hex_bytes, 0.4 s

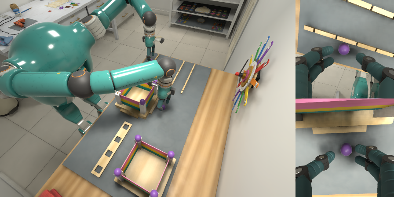R 61 603 432, 0 100 0, 44 0 90, 35, tips 0 -26 146, 12 26 147, -12 26 146. L 1 596 804, 1 100 1, -20 1 -98, 40, tips 0 29 146, 12 -28 147, -12 -28 147. Camera 651, -2 79 61, 100 3 0

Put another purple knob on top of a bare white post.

7FF7FF8DE800800800D628008427FF8007C18008007C5800801801800800800800AF9800800800800800800800800800
